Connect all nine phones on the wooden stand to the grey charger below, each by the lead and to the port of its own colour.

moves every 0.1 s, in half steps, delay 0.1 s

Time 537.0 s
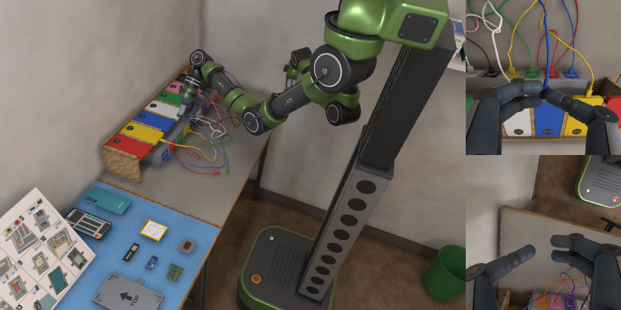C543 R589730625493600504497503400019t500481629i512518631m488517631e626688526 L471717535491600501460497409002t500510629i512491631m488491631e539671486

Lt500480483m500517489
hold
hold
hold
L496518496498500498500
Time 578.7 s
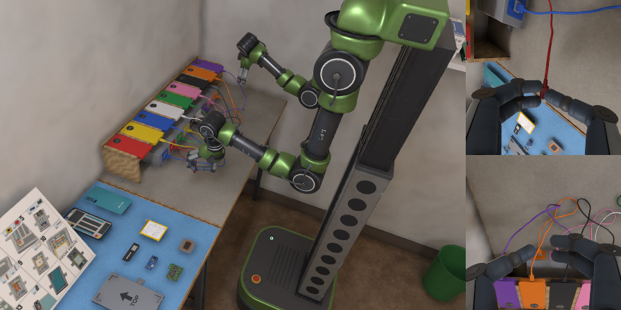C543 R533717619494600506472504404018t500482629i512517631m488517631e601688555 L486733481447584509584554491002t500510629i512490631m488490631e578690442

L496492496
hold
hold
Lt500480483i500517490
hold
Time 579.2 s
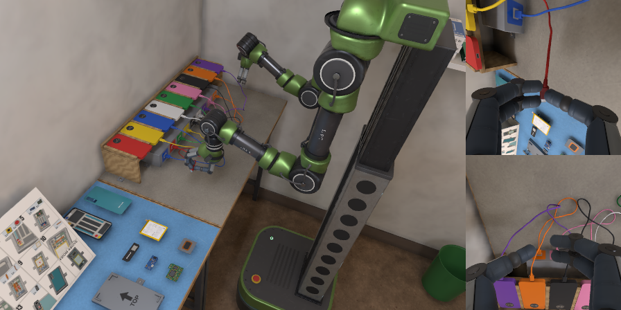C543 R533717619494600506472504404018t500482629i512517631m488517631e601688555 L484732480445583511580556479002t500510629i512490631m488490631e578690442

hold
hold
L500500498
hold
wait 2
L494492496494514506500
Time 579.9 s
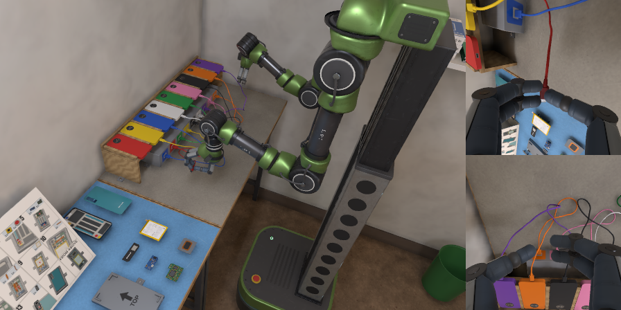C543 R533717619494600506472504404018t500482629i512517631m488517631e601688555 L484732480445583511580556480002t500510629i512490632m488490631e578690442

L488486494486528509500
L482482493480540511500
L480480493478542511500
L480480493478544509500
L478478495476544507500
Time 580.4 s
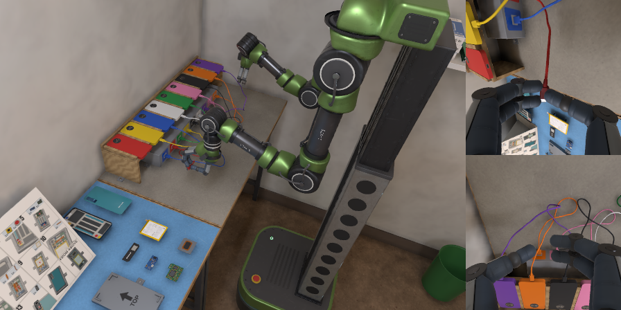C543 R533717619494600506472504404018t500482629i512517631m488517631e601688555 L481729479443581515568557454002t500510629i512490632m488490631e577690442

L478478495476544507500
L476478497474542505500
L476476497474542503500
L474474497472542501500
L474474499472542497500
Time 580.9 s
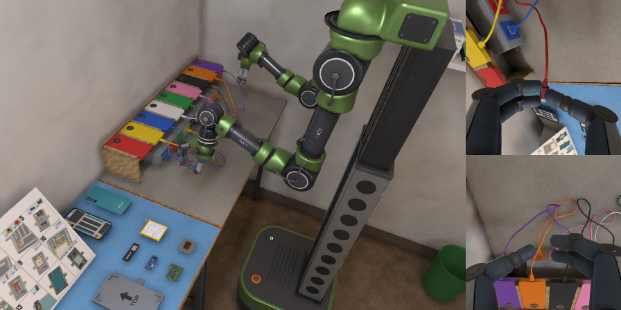C543 R533717619494600506472504404018t500482629i512517631m488517631e601688555 L475724479446582517548547426002t500510629i512490632m488490631e572690444

L472472499472542497500
L472470501470542495500
L472470503470540493500m500518488
L472470505470540491500
L470470505470538489500
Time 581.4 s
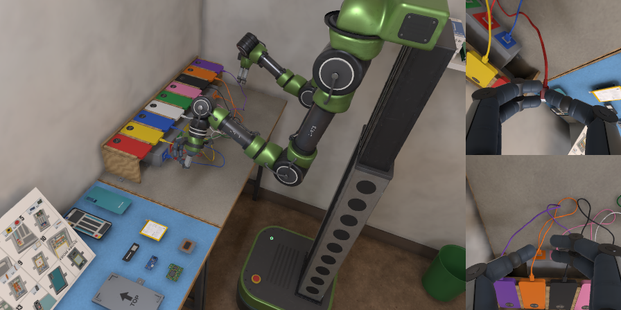C543 R533717619494600506472504404018t500482629i512517631m488517631e601688555 L469719479454588515524528407002t500510629i512490632m488490631e564689449

L468470507470538487500
L468470509470538487500
L468468511471540485500
L468468511473540485500
L463470515475540481500
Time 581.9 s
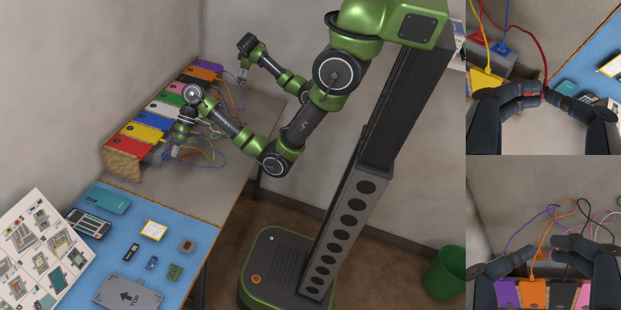C543 R533717619494600506472504404018t500482629i512517631m488517631e601688555 L463713481467594507499507400002t500510629i512490632m488490631e553686455

L461472517479538479500
L459476524481538475500
L459484530485536471500
L463516537487534473500
L468550539491530478500
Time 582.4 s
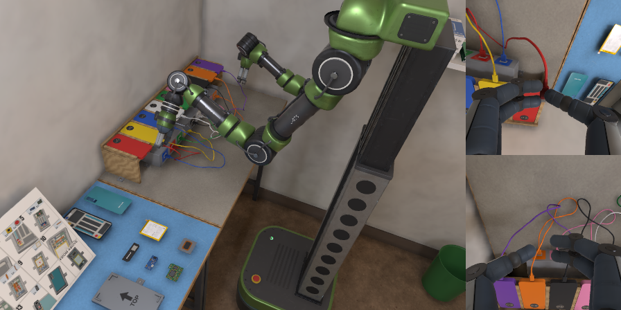C543 R533717619494600506472504404018t500482629i512517631m488517631e602688555 L455710487485599501473497404002t500510629i512490632m488490631e540680463

L479586533495522486500
L485602525
L487596520
L485578513
L488548510
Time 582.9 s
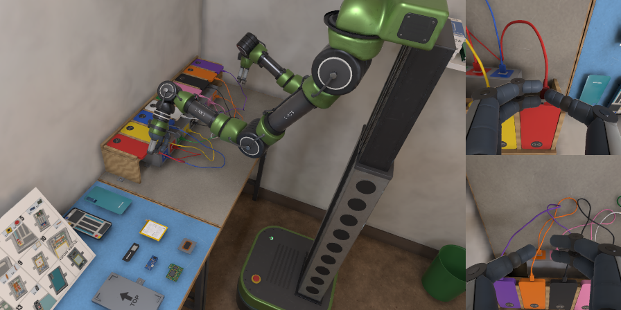C543 R533717619494600506472504404018t500482629i512517631m488517631e602688555 L450728492492600499463496407002t500510629i512490632m488490631e536678466

hold
hold
hold
hold
L492496500
L484494503500500498500
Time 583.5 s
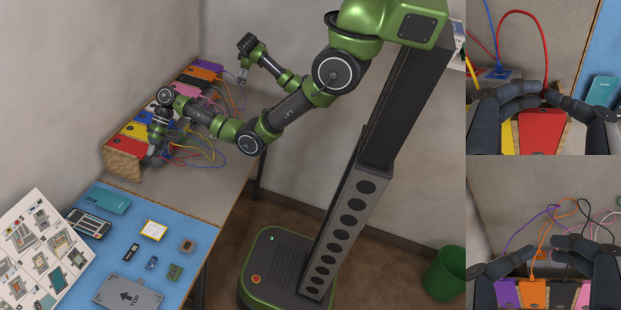C543 R533717619494600506472504404018t500482629i512517631m488517631e602688555 L449731493491600499463496407002t500510629i512490632m488490631e535677466

L480494505
L484498505
L486498503
L490498502500502500500
L492498500500510500500
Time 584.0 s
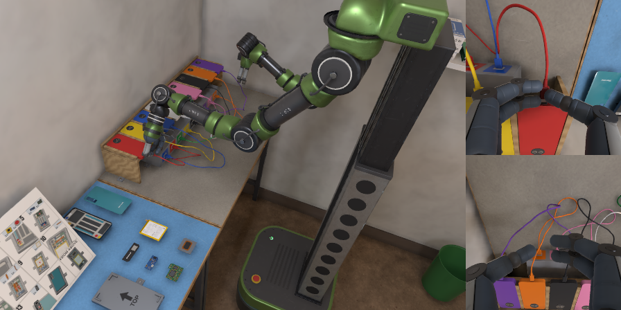C543 R533717619494600506472504404018t500482629i512517631m488517631e602688555 L445731494493600499463497407002t500510629i512490632m488490631e531675468

R502498498 L492496500500518502500
L492496500500504502500
L494496504500490502500
L496496502500496500500
L494498500502512502500
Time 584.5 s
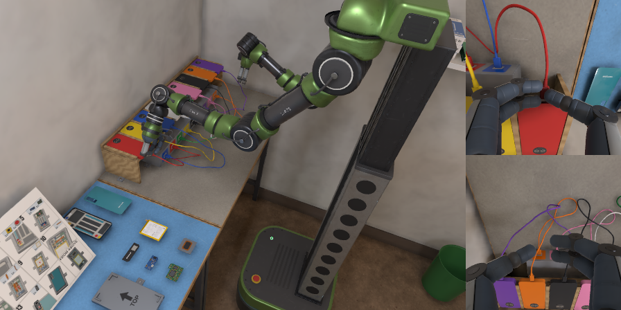C543 R533717619494600506472504404018t500482629i512517631m488517631e601688555 L444731494492600499461496408002t500510629i512490632m488490631e531674468

L496500498508518512500
L498502498511512522500
L500500498511504522500
hold
hold
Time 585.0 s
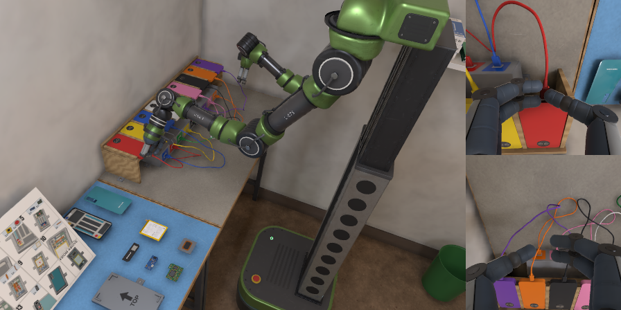C543 R533717619494600506472504404018t500482629i512517631m488517631e601688555 L444731494482598505455497411002t500510629i512490632m488490631e537679465

hold
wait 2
L500498500t500489493i500509496m500510494
L502498498t500501500i500501500m500501500
Lt500502500i500499500m500499500
Lt500503500i500497500m500497500
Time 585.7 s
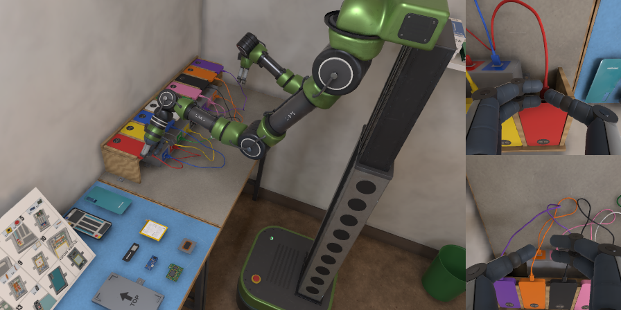C543 R533717619494600506472504404018t500482629i512517631m488517631e601688555 L444732494482598506455497411003t500510629i512490632m488490632e538679464

L510502494504498504500t500504500i500495500m500495500
L518504489506496508500t500505500i500493499m500494499
L527506485510494512500i500495499
L529506483509492514500i500498499
L529506483509492514500m500499500
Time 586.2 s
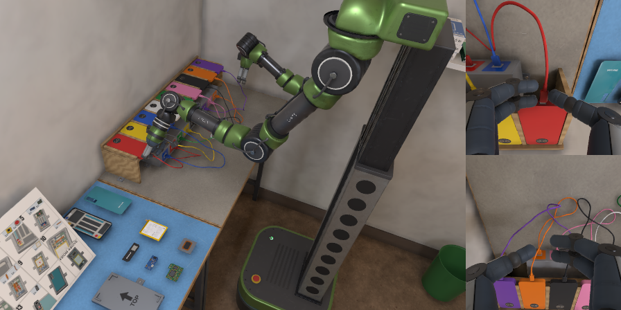C543 R533717619494600506472504404018t500482629i512517631m488517631e602688555 L446732493477597509457498410015t500516629i512484631m488484631e543682461

L527506483510492512500
hold
L510502492t500501501
L504500496502498502500
hold
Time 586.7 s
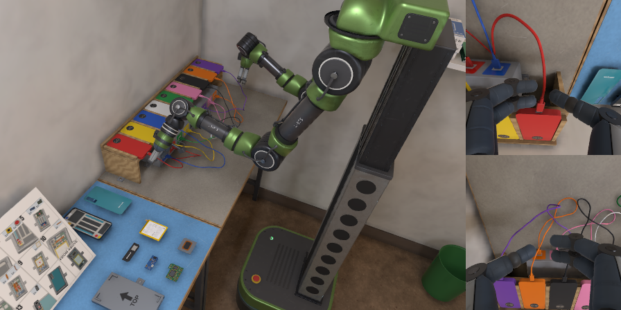C543 R533717619494600506472504404018t500482629i512517631m488517631e601688555 L450733491470595512461499408016t500517629i512484631m488484631e549685458

hold
hold
L500496504496514502500
L498496508494526504500
L496494512492536504500
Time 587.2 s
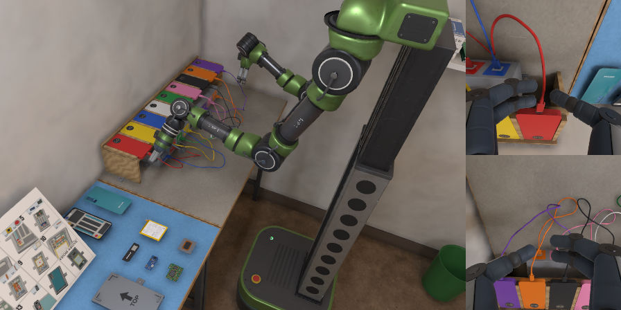C543 R533717619494600506472504404018t500482629i512517631m488517631e601688555 L450733491470595513456498410016t500517630i512484631m488484631e550685457

L494494512490538504500
L496494512492528504500
L498498510
L500498508
hold
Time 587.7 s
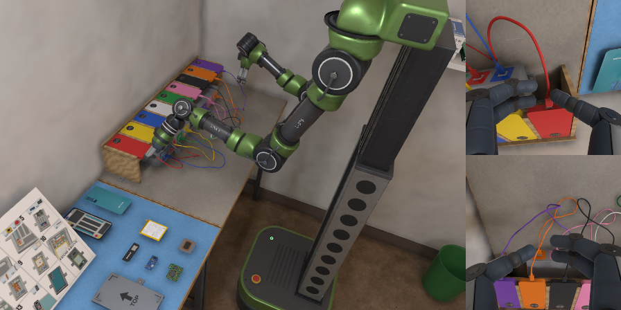C543 R533717619494600506472504404018t500482629i512517631m488517631e601688555 L449733494470595513441493419016t500517630i512484631m488484631e551685457

hold
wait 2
L502500502
L502500504
hold
hold
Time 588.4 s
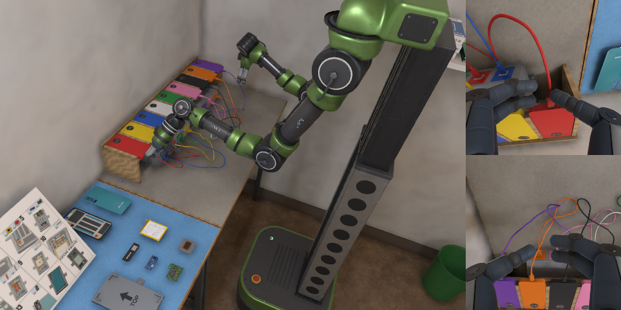C543 R533717619494600506472504404018t500482629i512517631m488517631e601688555 L449733494470595513441493420016t500517630i512484631m488484631e550685458

hold
L504498498
L506498496t500500499
hold
hold
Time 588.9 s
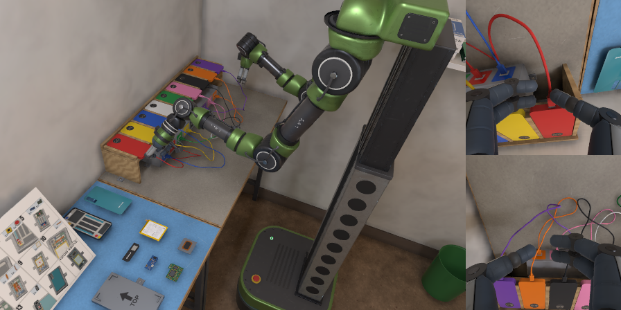C543 R533717619494600506472504404018t500482629i512517631m488517631e601688555 L449733494470595513441493419016t500517629i512484631m488484631e551685457

hold
hold
L504498500t500500501
L504498502
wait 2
L498498500
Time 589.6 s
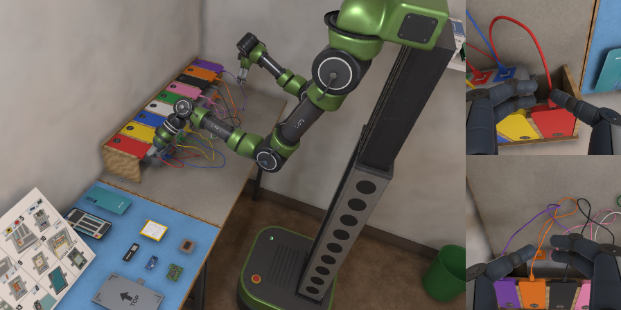C543 R533717619494600506472504404018t500482629i512517631m488517631e601688555 L450732495470595513441493419016t500517630i512484631m488484631e551685457

L496498502
Lt500500499
hold
hold
hold
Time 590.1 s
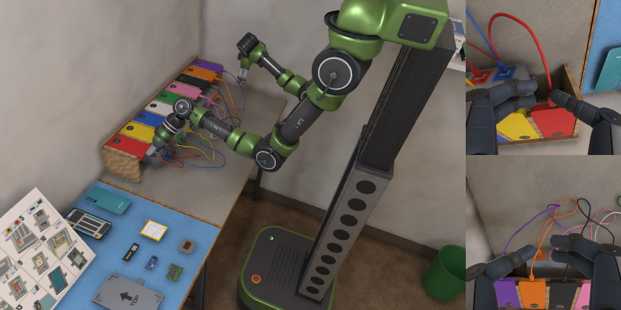C543 R533717619494600506472504404018t500482629i512517631m488517631e601688555 L449732495470595513441493419016t500517629i512484631m488484631e550685458

L500498500
L498498500
hold
Lt500500501
hold
Lt500500501
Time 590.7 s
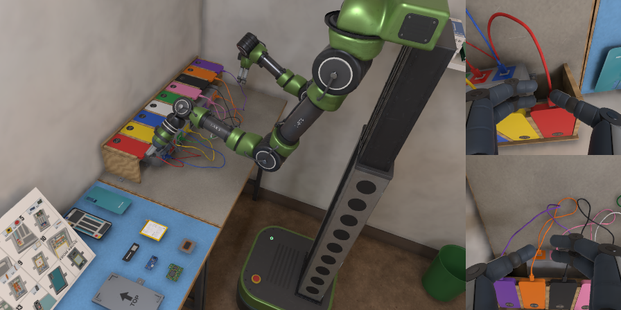C543 R533717619494600506472504404018t500482629i512517631m488517631e601688555 L449732495470595513441493419016t500517629i512484631m488484631e550685458

hold
hold
L498496502498500496500
L498494502498498492500
L498494504496496490500t500501501
L498496504498494492500
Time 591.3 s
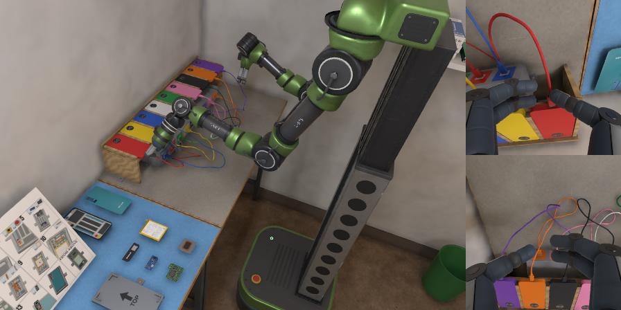C543 R533717619494600506472504404018t500482629i512517631m488517631e601688555 L449732495473595512442494419015t500516629i512484631m488484631e548684459

hold
hold
hold
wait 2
L496496504
L494496504
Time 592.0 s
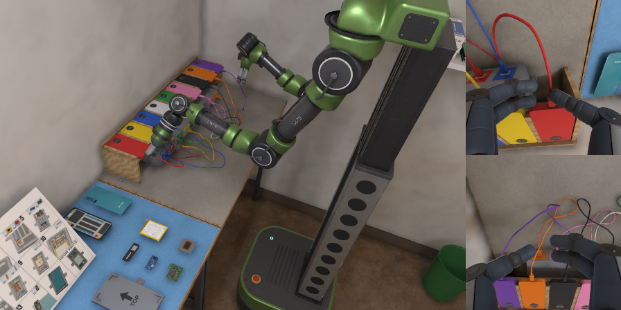C543 R533717619494600506472504404018t500482629i512517631m488517631e601688555 L449732495475596511444495417016t500517630i512484631m488484631e547684460

L492496506
L492496508
L490496508
L490498508t500501500
L488498510
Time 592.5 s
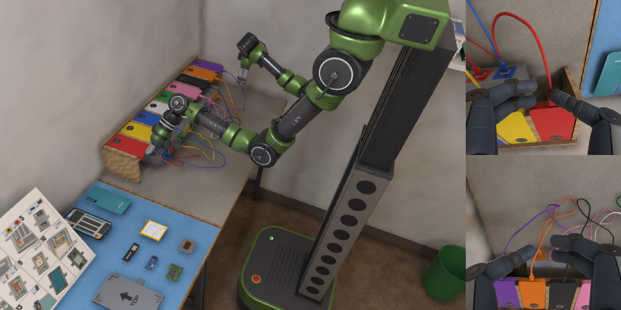C543 R533717619494600506472504404018t500482629i512517631m488517631e601688555 L448732495476596510444495417016t500517629i512484631m488484631e546683460

L486498509
hold
Lt500502502
hold
hold
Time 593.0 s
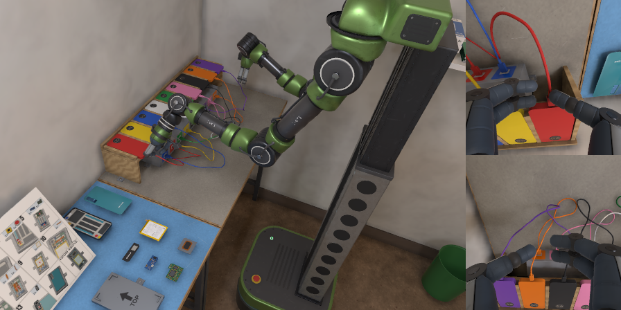C543 R533717619494600506472504404018t500482629i512517631m488517631e601688555 L448732495476596510445495417015t500516628i512484631m488484631e545683461

R502500498t500496500i500504500m500504500 L496496504498492496500t500503503
R506500496 L506490496496484490500
R512498492t500494500i500506500m500506500 L516470491496484490500t500503503
R521494487t500497500i500504500 L535448483t500507502i500496500m500496500
R533490479t500494500i500506500m500506500 L571442475t500504500
R541488474t500497500i500504500m500504500 L605448468t500502499
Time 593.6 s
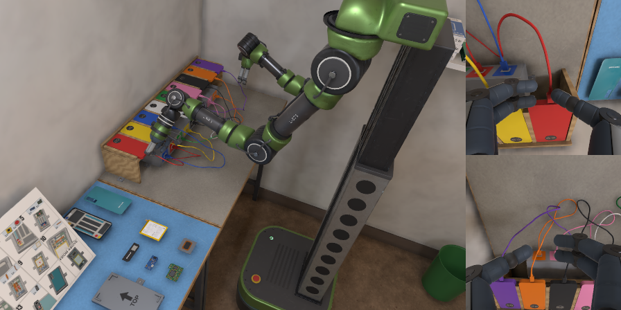C543 R535717618494600506471504404030t500476630i512523631m488523631e604689553 L450727495479598507451496413021t500521631i512482631m488482631e546683461

R545486472t500493500i500507500m500507500 L629458475t500503498i500495500m500495500
R545488470t500497500i500504500m500503500 L641466489t500502499
R541490472t500493502i500507502m500507502 L642472503500502502500t500507499i500493500m500493500
R539492473t500497500i500503500m500503500 L640476509t500503500i500497500m500497500
R535492477t500492506i500507506m500508506 L636476513502502502500t500508500i500492500m500492500
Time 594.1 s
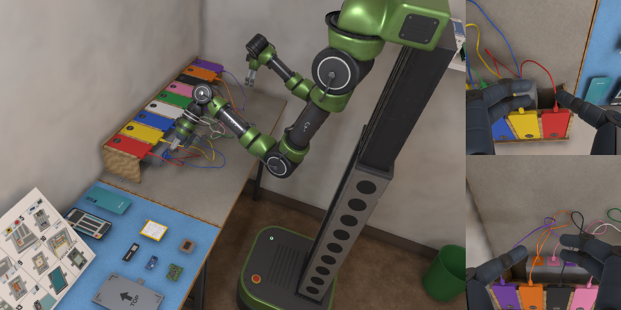C543 R544715612493600506472504404045t500468631i512531632m488531632e611690549 L477719492478597507451495413034t500526630i512475631m488475631e565689451

R531492479t500494506 L626478513t500503500i500496500m500496500
R525492483t500493509i500508509m500508509 L608480510t500509505i500491505m500491505
R518494489t500495506 L584486507
Rt500497504 L552490506500500500500
L526496503i500498501
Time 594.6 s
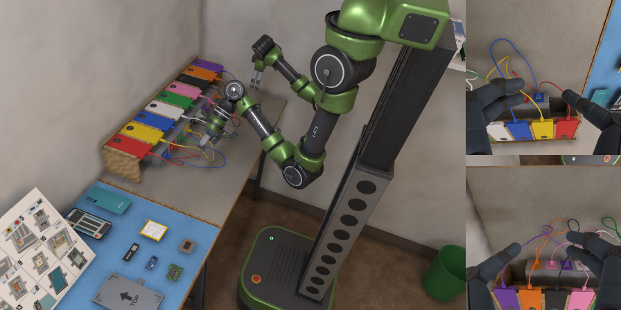C543 R549713609493600506472504404065t500459640i512541641m488541641e615690546 L499715494477597508450495413053t500536634i512466635m488466635e575690444

R502500498 Lm500499500
hold
hold
hold
hold
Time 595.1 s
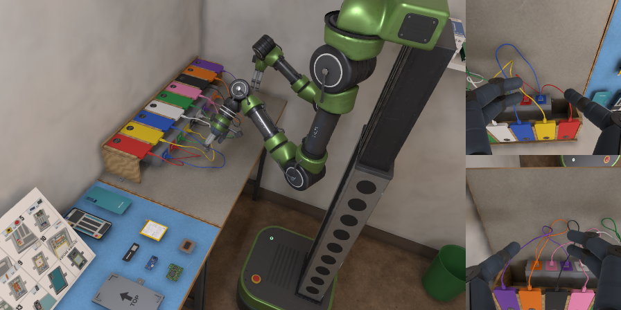C543 R549713609494600506472504404065t500458641i512541642m488541642e616690546 L501715494477597508450495413055t500537635i512465636m488464636e576690444

hold
R502498498
hold
hold
hold
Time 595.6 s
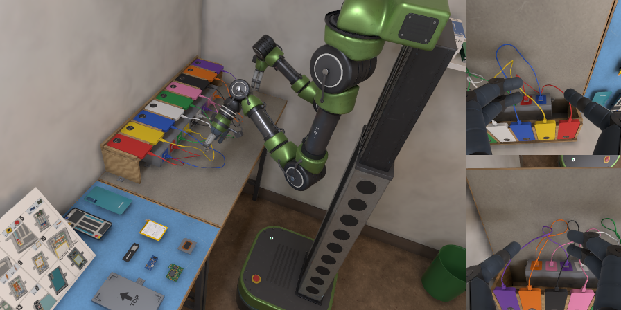C543 R549713609494600506472504404065t500458641i512541642m488541642e616690546 L501715494477597508450495413055t500537635i512465636m488464636e576690444

hold
hold
hold
hold
hold
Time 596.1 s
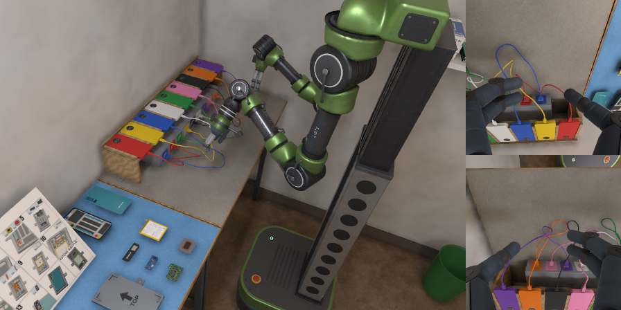C543 R549713609494600506472504404065t500458641i512541642m488541642e616690546 L501715494477597508450495413055t500537635i512465636m488464636e576690444

done
